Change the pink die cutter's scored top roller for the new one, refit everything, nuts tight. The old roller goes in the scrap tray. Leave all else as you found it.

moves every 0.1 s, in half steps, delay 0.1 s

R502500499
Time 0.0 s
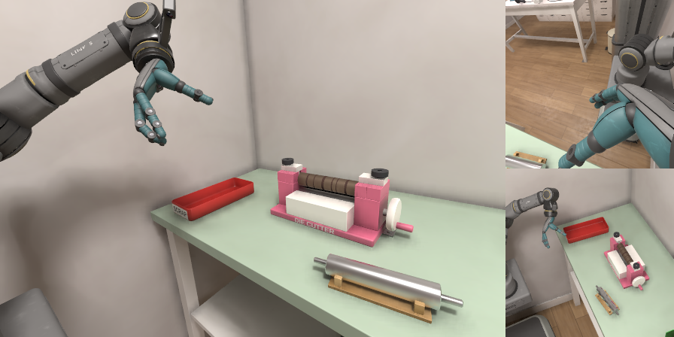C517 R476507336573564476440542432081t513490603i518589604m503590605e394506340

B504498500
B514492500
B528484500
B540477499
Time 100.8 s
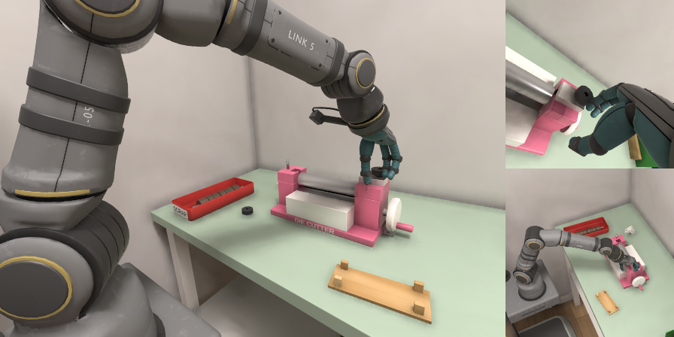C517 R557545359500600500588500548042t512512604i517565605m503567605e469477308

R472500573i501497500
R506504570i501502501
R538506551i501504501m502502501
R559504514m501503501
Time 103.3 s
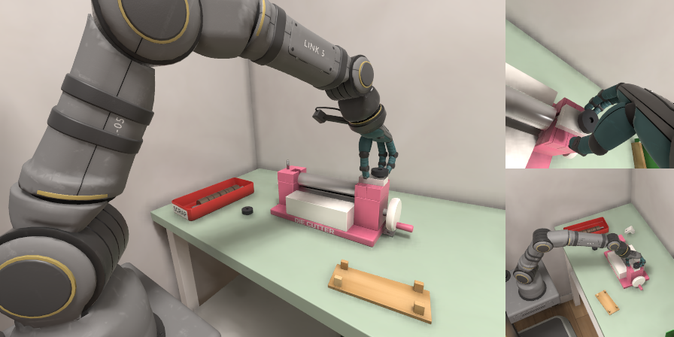C517 R564545368500600500588500548044t512512604i518568605m503570606e478482311

R494498437
R472498435i499494500m500494499
R448498463i499488500m500498499
R430498504i500487500m500501500
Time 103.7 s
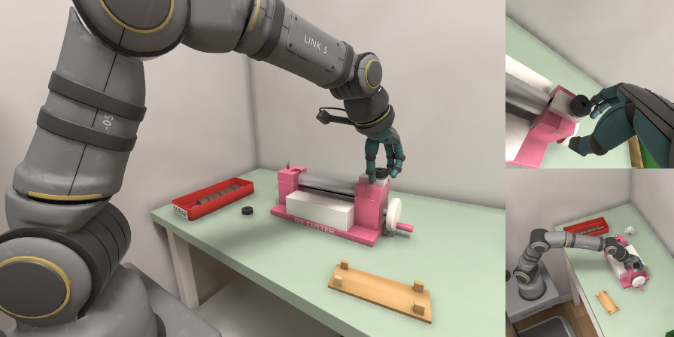C517 R562545359500600500588500548045t512512604i517574605m503564605e473479307

R436500542i501489499m500503500
R458500569i501497500
R492500570i501503500
R523504564
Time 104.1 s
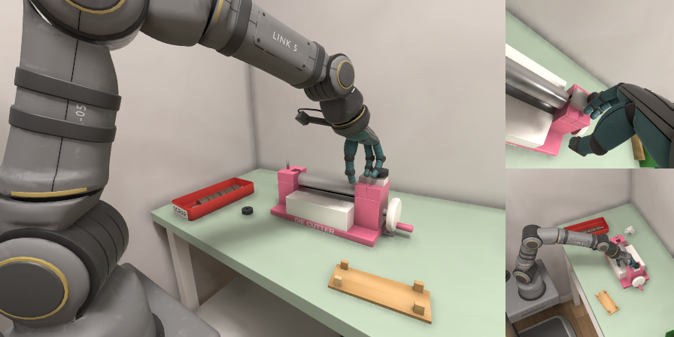C517 R553545365501600500588500548039t512512604i517562605m503565605e469478309

R549506534i500504500m501503501
R564504496m500503501
R557500475
R541500472
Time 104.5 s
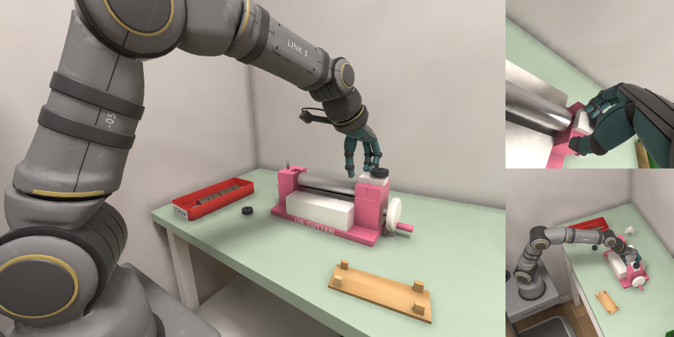C517 R560545371500600500587500549042t512512604i518566605m505567605e477481311

R520500478
Rm499496499
Rm499496499
Rm499495499
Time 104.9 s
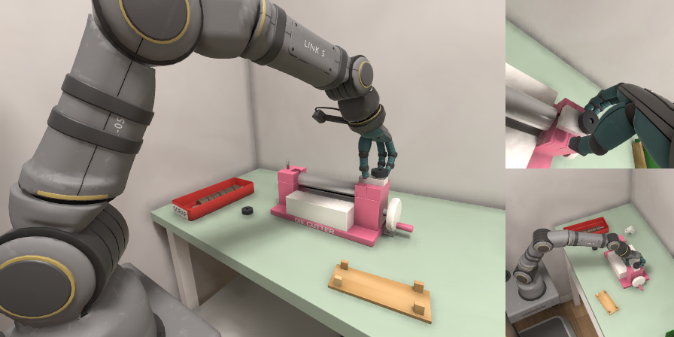C517 R564545368500600500587500549044t512512604i518567605m503570606e478482311

R501498491m500494499
R502498468
R500498443m500494499
R482498434i499497500m500493499
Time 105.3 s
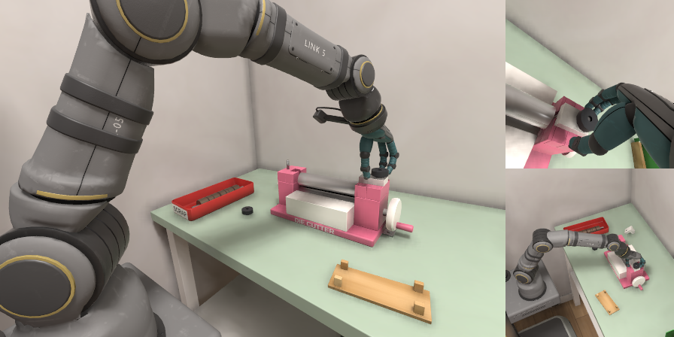C517 R564545364500600500587500548046t512512604i519574605m503568605e477481309

R459498446i499491500
R438498485i500487500m500501500
R430498523i501486500
R446500558m500503501
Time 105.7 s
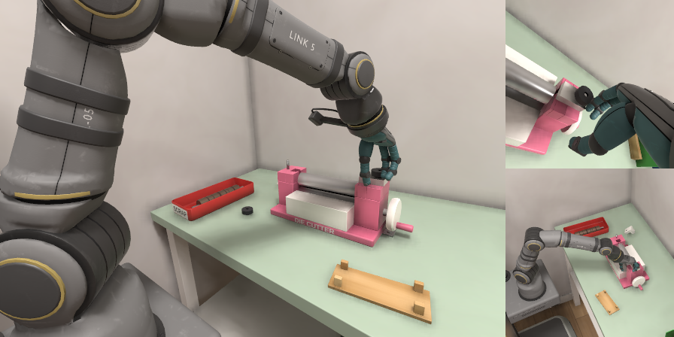C517 R556545359500600500588500548040t512512604i517564605m503565605e469478307

R473502570i501498500
R508502567i501503500
R537504549i500505500m501503500
R558504515
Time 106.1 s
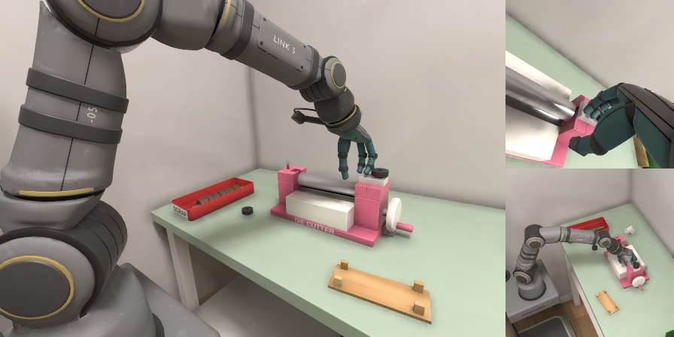C517 R555545370500600499588500548041t512512604i518564605m503566605e472479310

R565502478
R551500445
R532500420
R495500422m498494500
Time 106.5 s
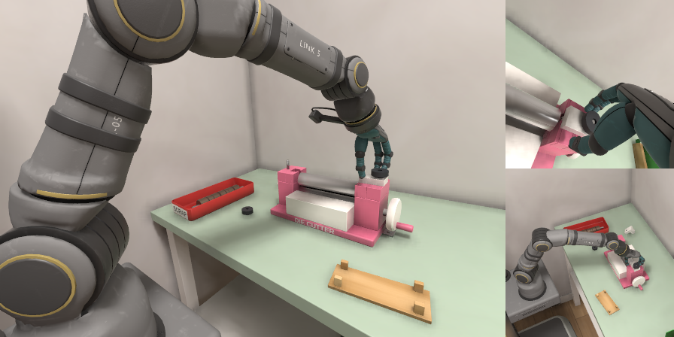C517 R564545365500600500587500549048t512512604i519574605m504572605e477481309

R463500441i499492500m499493500
R439498482i499486500m499497500
R432498523i501485500m500499500
R446500558i501490500
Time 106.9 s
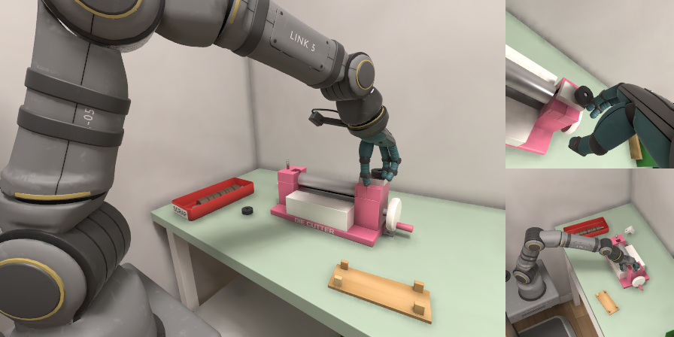C517 R556545359500600500588500548041t512512604i516565605m503566605e469478307

R472502573i501498500
R506504568i501503500e535514518
R535504549m500502500
R559502512i500503500m500502500
